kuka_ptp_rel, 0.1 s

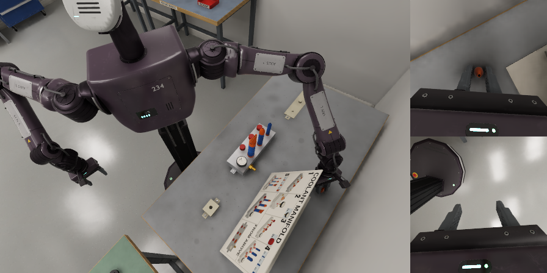R joints 74 133 -125 137 -47 -23 61, 104 -400 971, 0 0 -100, 34 -94 0, 68. L joints 74 68 -123 67 -23 9 98, 483 548 877, 33 -1 -95, -2 -100 0, 24. Torso joints 892. Base. Camera 619 79 1848, -52 6 -85, 31 94 -12

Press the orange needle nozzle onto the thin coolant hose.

L: GRIP(8.0)
